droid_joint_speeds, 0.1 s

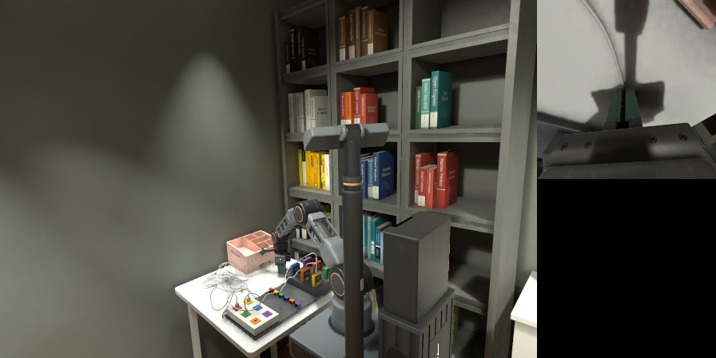R joints 17 49 82 0 49 -56, 574 -158 12, 0 0 -100, 63 -78 0, 3. Torso joints 400. Base. Camera -495 832 762, 74 -65 -18, -67 -74 -6

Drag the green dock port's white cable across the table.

[0.00, 0.00, 0.00, 0.00, 0.00, 0.00, 0.98, 0.000, 0.000, 0.000, 0.00]
